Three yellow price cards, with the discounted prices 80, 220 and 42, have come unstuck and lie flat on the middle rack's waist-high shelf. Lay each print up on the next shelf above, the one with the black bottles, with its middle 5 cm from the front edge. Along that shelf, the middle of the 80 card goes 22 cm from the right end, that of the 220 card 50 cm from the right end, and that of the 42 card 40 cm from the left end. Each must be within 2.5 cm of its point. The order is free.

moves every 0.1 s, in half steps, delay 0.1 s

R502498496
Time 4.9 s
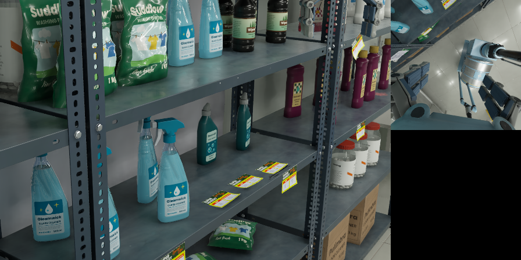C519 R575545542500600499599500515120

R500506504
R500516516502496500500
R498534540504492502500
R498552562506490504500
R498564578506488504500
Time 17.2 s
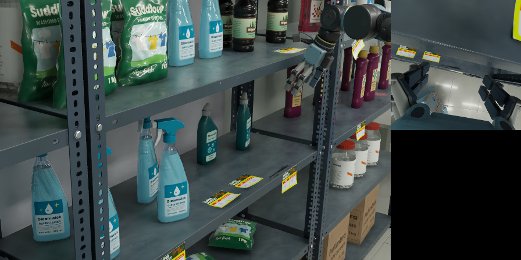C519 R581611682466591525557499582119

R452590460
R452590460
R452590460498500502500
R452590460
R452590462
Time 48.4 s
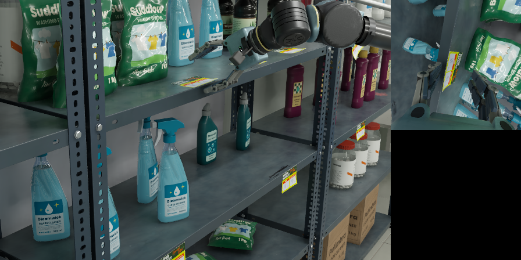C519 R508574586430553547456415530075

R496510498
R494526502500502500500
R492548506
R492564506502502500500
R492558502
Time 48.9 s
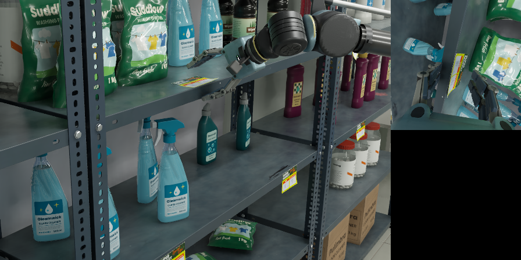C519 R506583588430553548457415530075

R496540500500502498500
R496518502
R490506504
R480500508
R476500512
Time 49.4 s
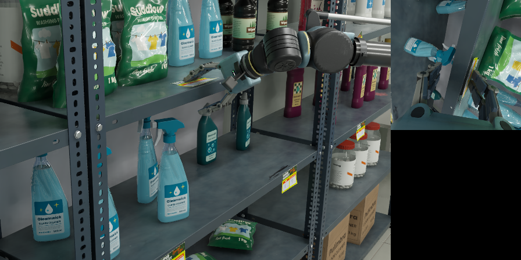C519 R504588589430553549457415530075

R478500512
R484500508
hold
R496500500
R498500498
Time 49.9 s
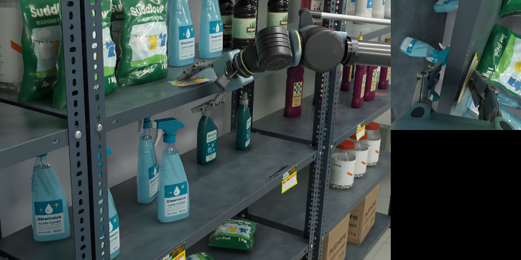C519 R500588592430553549457415531075

hold
hold
R502490496
R506478492500500500515
R522470482
R538466470500500500536
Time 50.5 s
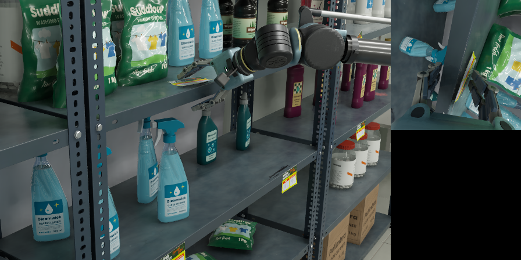C519 R501585591431553549457415531085

R560454456
R572444446500500500519
R580438442
R578440444
R568448450
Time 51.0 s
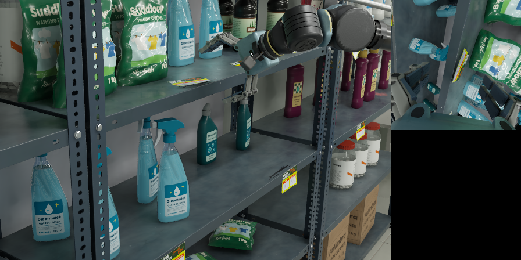C519 R518572580431553549457415531119

R552460460
R532474472
R520486484
hold
R502498496
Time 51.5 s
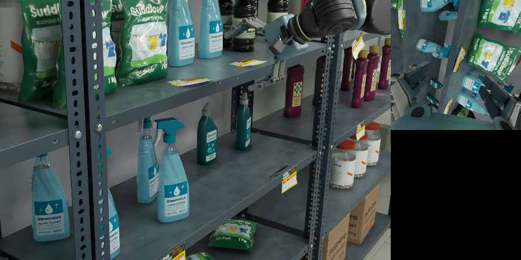C519 R528564572430553549457415531119

hold
hold
hold
hold
hold
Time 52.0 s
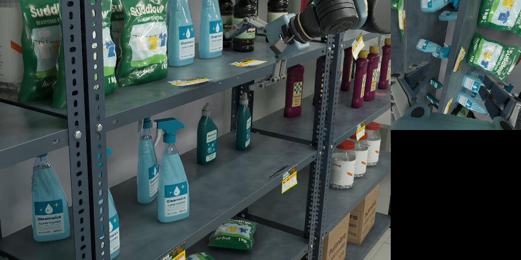C519 R528564572431553549457415531119

hold
hold
hold
hold
hold
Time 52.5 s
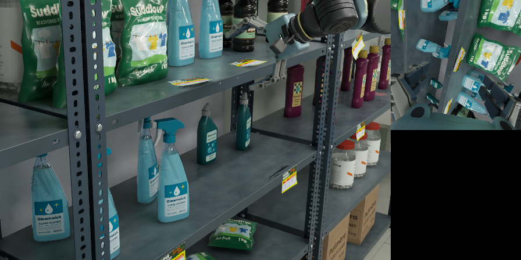C519 R528564572431553549457415531119

done
